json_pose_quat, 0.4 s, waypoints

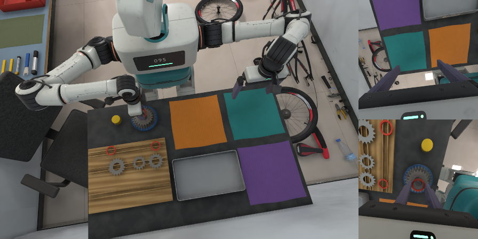R 290 -123 84, 0 0 -100, -100 -1 0, 44. L 329 339 218, 0 0 -100, 0 -100 0, 128. Base. Camera 635 23 939, -32 2 -95, 15 99 -3
{"right": {"position": [0.290, -0.123, 0.084], "rotation": [0.001, 0.711, -0.703, 0.002], "gripper": 0.044}, "left": {"position": [0.329, 0.339, 0.218], "rotation": [0.000, 1.000, 0.000, 0.000], "gripper": 0.128}, "base": [0.000, 0.000, 0.000]}

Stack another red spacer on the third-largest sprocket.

{"right": {"position": [0.292, -0.123, 0.081], "gripper": 0.032}}
